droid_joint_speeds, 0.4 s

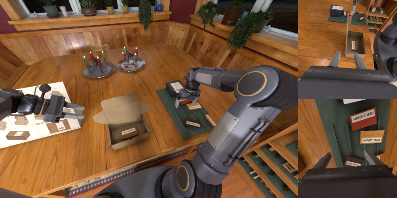R joints 19 17 0 95 -21 63 -6, 431 -387 883, 0 1 -100, -7 -100 -1, 108. L joints -14 16 -32 94 38 82 -113, 442 185 1004, 5 -77 -64, -100 -7 0, 44. Torso joints 406. Base. Head -17 46. Camera 49 -24 1421, 66 -20 -72, -29 -96 0

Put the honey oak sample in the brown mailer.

[0.46, 0.35, 0.00, -0.68, 0.11, 0.16, -0.46, 0.02, 0.00, 0.00, 0.00, 0.00, 0.00, 0.00, 0.00, 0.60, -0.001, 0.000, 0.000, 0.000, 0.00, 0.00]
